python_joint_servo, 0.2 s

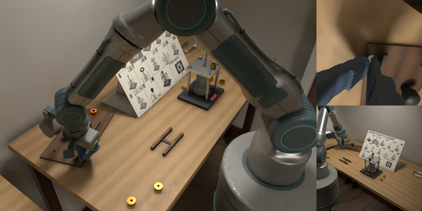R joints -40 38 102 -22 37 131, 508 325 23, 21 -12 -97, 94 29 16, 3. Torso joints 125. Base. Camera -65 611 695, 52 -58 -62, -75 -66 0
arm.servo_j([-0.694, 0.664, 1.778, -0.381, 0.649, 2.284])
arm.gripper.move(0.003)
torso.move(0.125)
base.move(0.000, 0.000, 0.000)

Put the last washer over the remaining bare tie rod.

arm.servo_j([-0.707, 0.662, 1.787, -0.380, 0.618, 2.179])
arm.gripper.move(0.007)
